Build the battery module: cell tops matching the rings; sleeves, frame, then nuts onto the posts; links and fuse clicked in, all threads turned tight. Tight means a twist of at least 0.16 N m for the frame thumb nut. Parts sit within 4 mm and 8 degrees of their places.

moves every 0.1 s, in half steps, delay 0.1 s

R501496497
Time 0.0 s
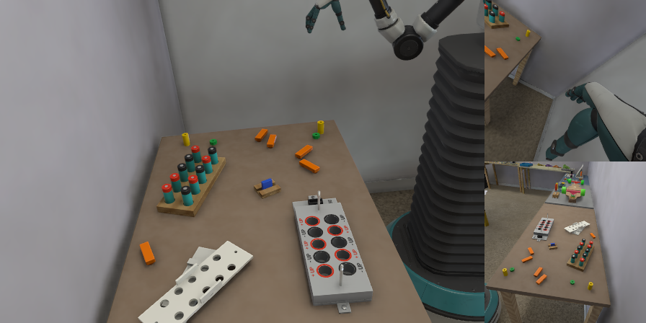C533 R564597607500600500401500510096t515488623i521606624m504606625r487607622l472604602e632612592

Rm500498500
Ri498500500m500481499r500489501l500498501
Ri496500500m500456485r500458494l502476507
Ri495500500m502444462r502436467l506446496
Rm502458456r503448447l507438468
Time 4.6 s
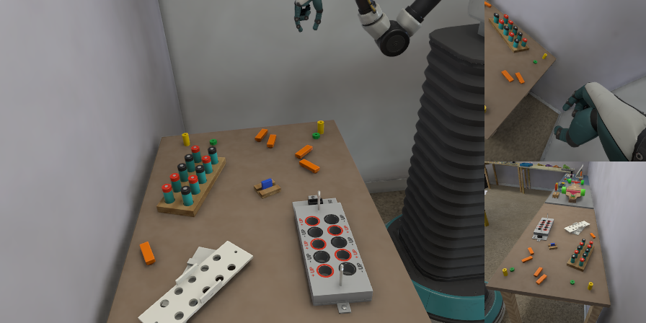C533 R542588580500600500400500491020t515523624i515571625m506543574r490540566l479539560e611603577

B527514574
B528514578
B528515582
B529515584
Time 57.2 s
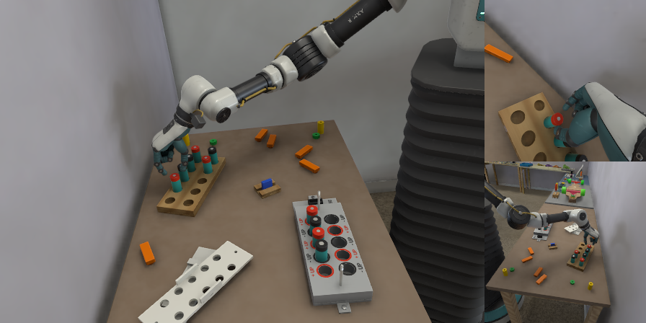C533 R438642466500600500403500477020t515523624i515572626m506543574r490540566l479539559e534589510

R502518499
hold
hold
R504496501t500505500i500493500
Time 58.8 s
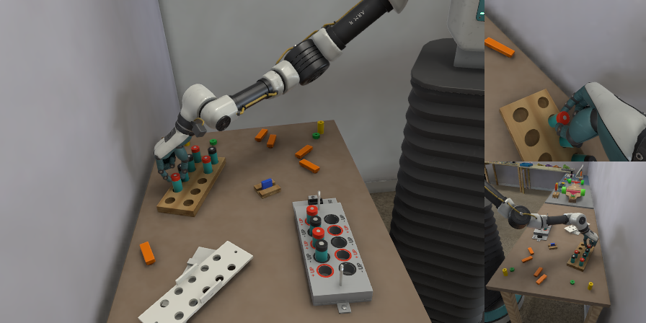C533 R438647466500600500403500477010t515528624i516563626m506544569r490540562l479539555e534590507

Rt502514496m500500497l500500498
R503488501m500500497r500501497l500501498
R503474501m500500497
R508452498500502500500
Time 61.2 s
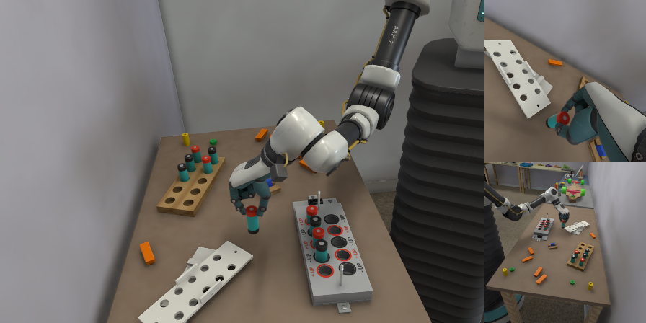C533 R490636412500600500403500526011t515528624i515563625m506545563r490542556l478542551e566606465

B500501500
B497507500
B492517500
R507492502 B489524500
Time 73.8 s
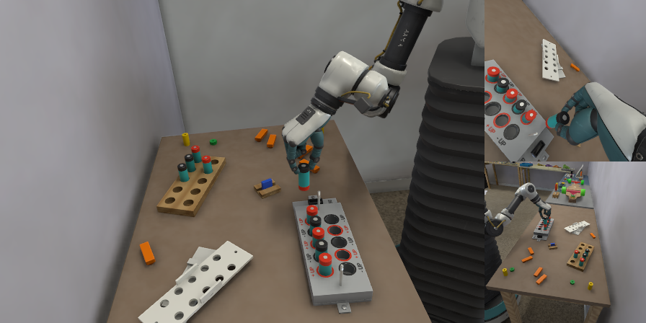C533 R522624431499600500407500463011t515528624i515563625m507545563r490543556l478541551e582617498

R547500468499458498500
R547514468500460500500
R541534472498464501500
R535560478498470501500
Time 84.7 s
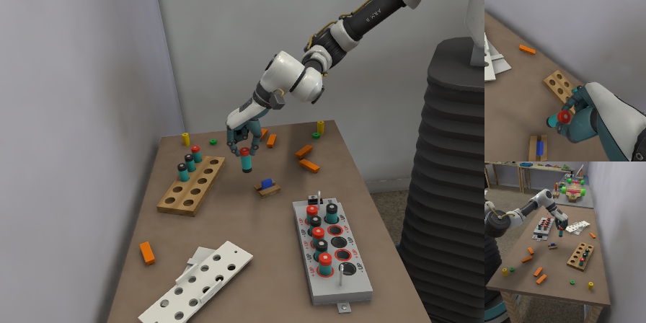C533 R490626456500600500400500500009t515531624i516566625m506545563r490543556l478542551e550590528

R586484420500456500500
R586486420500456500500
R588486421499458498500
R588486421499458498500
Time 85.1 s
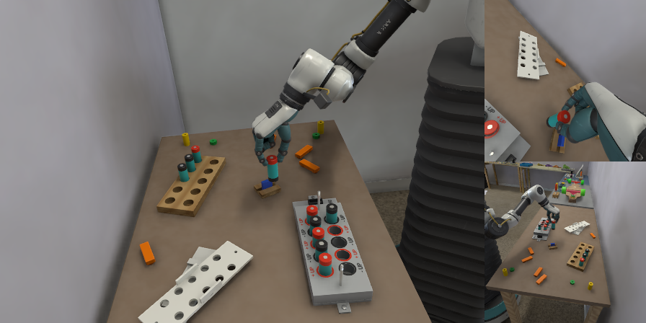C533 R507623441500600500404500471009t515531624i516566625m506545563r490543556l478542551e561604517

R586486422500458500500
R588486420500456500500
R586496422500458500500
R585514425500458500500
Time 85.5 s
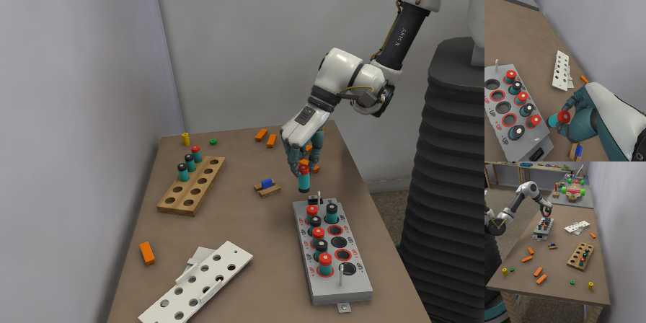C533 R523621425500600500416500445009t515531624i516566625m506545563r490543556l478542551e577615498

R572542437500464500500
R551570456500474500500
R531578478500486500500
R512562492
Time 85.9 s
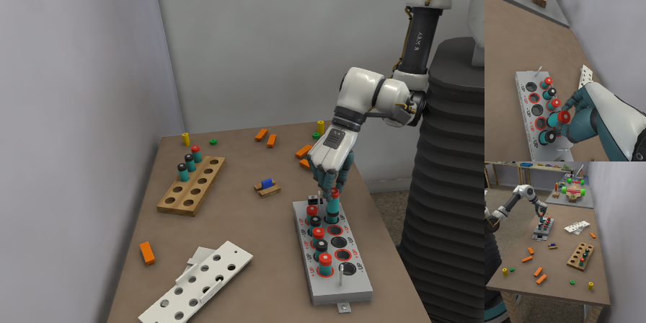C533 R536631414500600501430500428009t515531624i516566625m506545563r490543556l478542551e594619486

R504536499t502513496
R502514499
hold
hold
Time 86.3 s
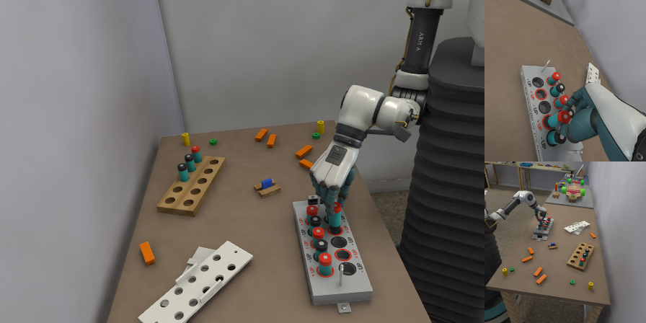C533 R536638413500600500431500428009t515531624i516566625m506545563r490543556l478542551e598620489

hold
R502500499498500501500
R504504499
R504508499499498503500
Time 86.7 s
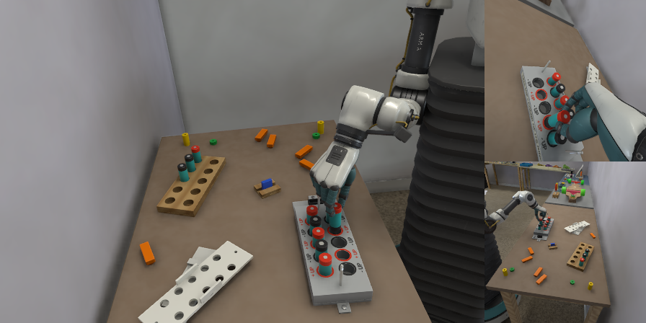C533 R536639413500600500431500428009t516531624i516566625m506545563r490543556l478542551e598620489

R504512499
R502520499
R502524499
R502526499
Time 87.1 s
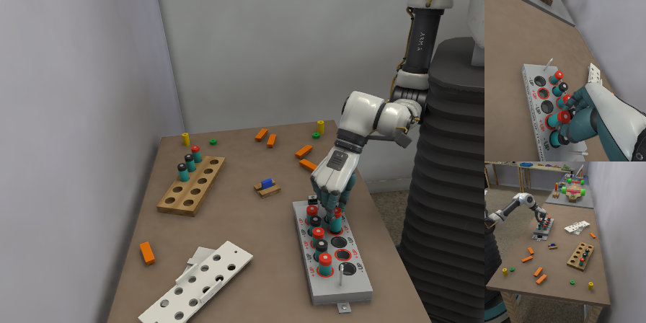C533 R537642413499600500432499427009t516531624i516566625m506545563r490543556l478542551e600620490

R502522499
R502514499
hold
hold
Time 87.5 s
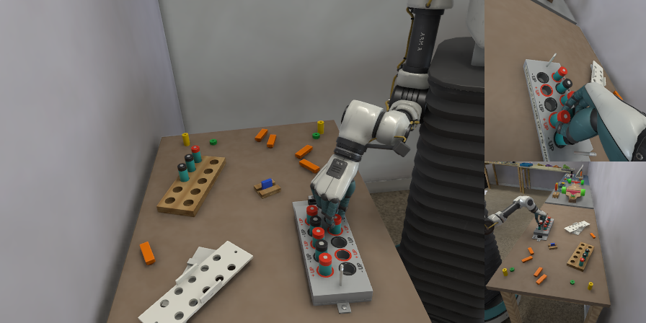C533 R537647413499600500432499427009t516531624i516566625m506545563r490543556l478542551e600620491

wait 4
R502498499
hold
hold
Rt501507498i501493498
Rt500499500i500499500
R502496499t500498500i500502500
Rt500496500i500504500
Rt500496500i500505500
Ri500503500
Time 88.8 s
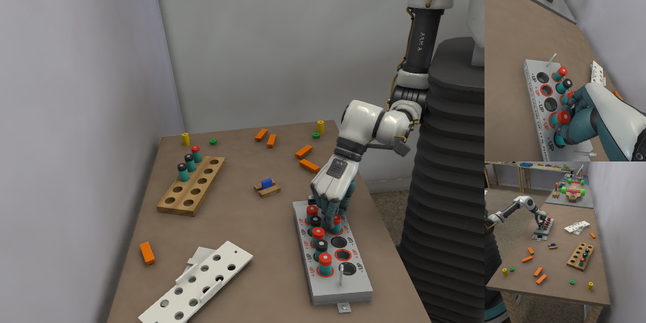C533 R537647413499600499432499427014t515528624i516569625m506545563r490543556l478542551e600620491

Rt500496500i500501500m500499505r500498504l500498504
Rm500499506l500499503
R502490499m500500506r500498507l501498506
R502474499m500500506r500500504
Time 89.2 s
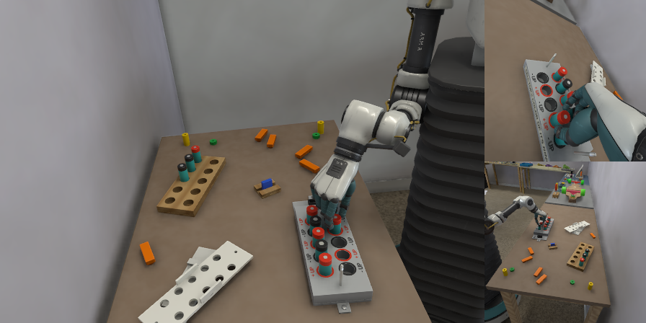C533 R537646413499600499432499427019t515524624i516571625m506544568r490541559l478540554e600620491

R492460507500504500500t500499500m500499505r500500503l500500503
R474452519500508500500m500499504r500500502l500500502
R448458535500514500500m500500502r500500502l500500502
R422470552500520500500r500500502
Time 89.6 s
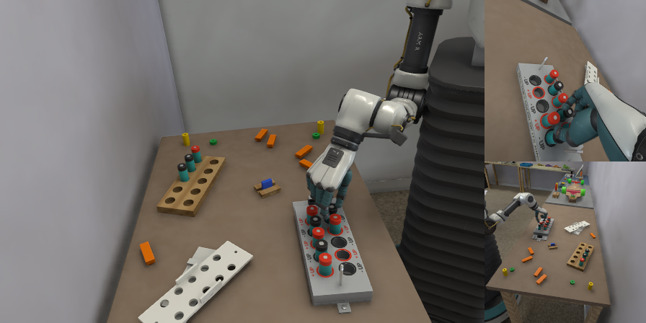C533 R533639415499600499429498429019t515523624i516571625m506543573r490541564l478540558e597620491

R405482564499524498500i499500500r500500502
R400492570501526497500
R400496570500526500500r500499501
R404496566501526502500
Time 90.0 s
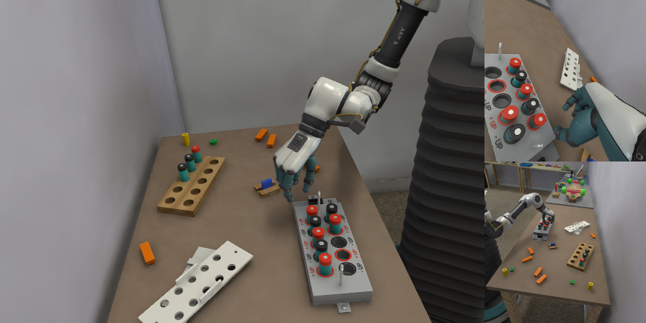C533 R515637428500600500419500442020t515523624i515571625m506544574r490541566l478539559e578615505

R402496567500526500500
R401496565500526500500
R402496567500526500500
R402496567501526502500
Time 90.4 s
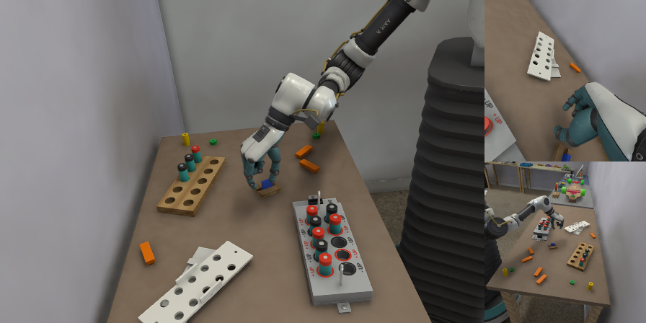C533 R495637441500600500410500457020t515523624i515571625m506544574r490540566l478539559e561604519

R402496567501526502500
R400498568500526500500
R402496567500526500500
R400496568500526500500
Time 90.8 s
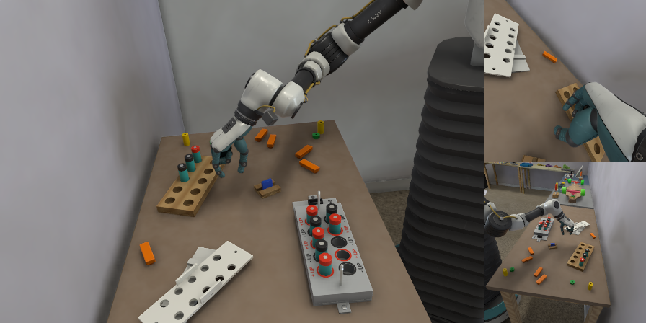C533 R475637454500600499404500473020t515523624i515571625m506544574r490540566l478539559e551592525

R402496567501526502500
R401496565501524502500
R403498565503524501500
R407502563501524502500
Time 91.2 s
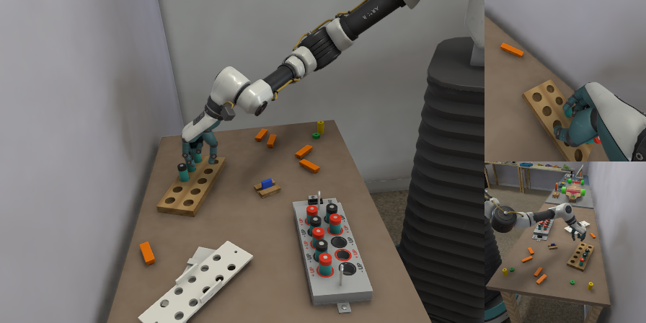C533 R455637468500600499400500490020t515523624i515571625m506544574r490540566l478539559e545587522

R424508552501520502500
R450514535501514502500
R476512516503508501500
R494506506
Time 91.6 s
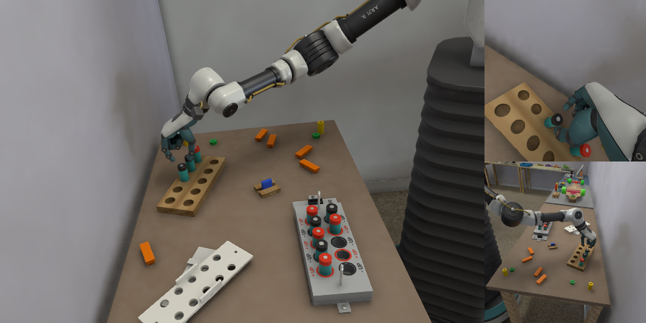C533 R441639478500600499400500503020t515523624i515571625m506544574r490540566l478539559e541586511

hold
hold
hold
hold
hold
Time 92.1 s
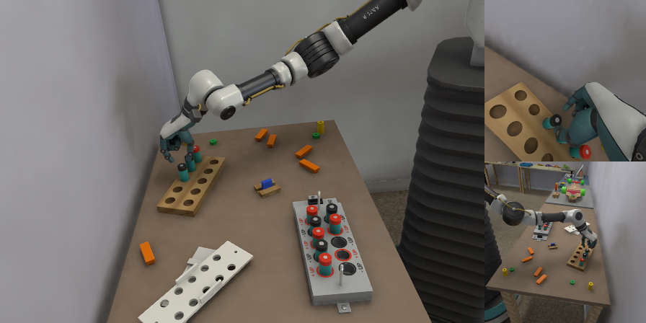C533 R440640478500600500400500504020t515523624i515571625m506544574r490540566l478539559e541586508

R504494501
R506494500
hold
hold
hold
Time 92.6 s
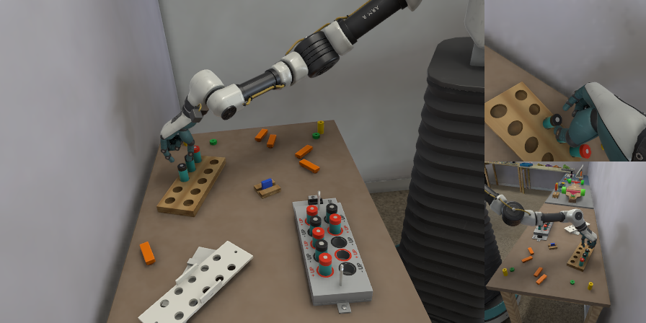C533 R441640478500600500400500504020t515523624i515571625m506544574r490540566l478539559e541586508

R504508501
R504522501499500498500
R504532501
R504530499
R504520499
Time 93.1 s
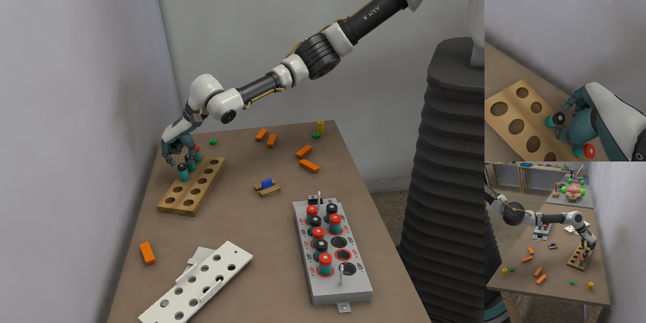C533 R441644478501600500400501504020t515523624i515571625m506544574r490540566l478539559e541587506

hold
hold
Rt500505500i500496500
hold
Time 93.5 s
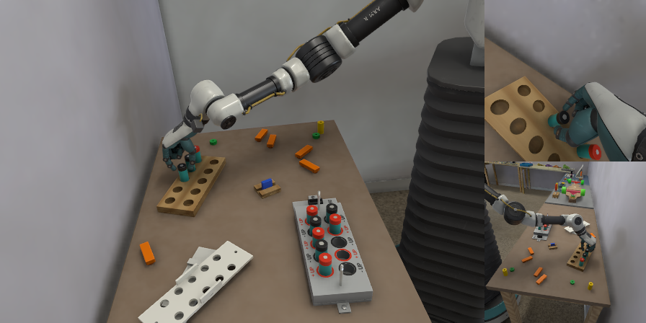C533 R441647478501600500400501504020t515523624i515571625m506544574r490540566l478539559e542587504

R504496501i500495500
Rt500504500i500495500
Rt500504500i500495500
R504496501i500499500
